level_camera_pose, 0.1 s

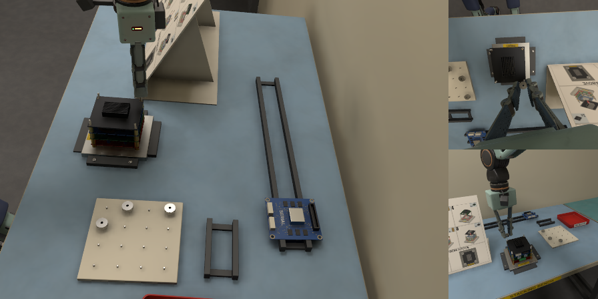R -117 554 680, 1 100 0, -21 0 98, 18. Base. Camera 675, 7 73 68, 100 -9 0
R471638420501600500479500598018 B500500500

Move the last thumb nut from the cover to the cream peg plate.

R472636411500600500500500600009
